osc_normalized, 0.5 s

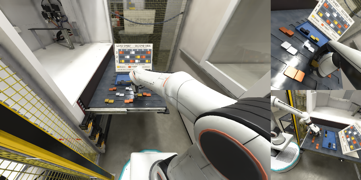R 567 153 38, 0 -3 -100, 100 0 0, 33, tips 21 39 176, 33 93 178, 9 93 179, -15 61 80, -31 60 72. Base. Head 0 42. Camera 25 157 562, 74 0 -67, 0 -100 0

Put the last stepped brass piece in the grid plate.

[0.233, 0.065, 0.265, 0.014, 0.000, -0.001, 0.50, 0.000, 0.000, 0.000, 0.000, 0.000, 0.000, 0.000, 0.003, -0.006, 0.004, -0.021, 0.066, 0.000, -0.018, 0.063, 0.000, 0.000, 0.000, 0.000, 0.000]
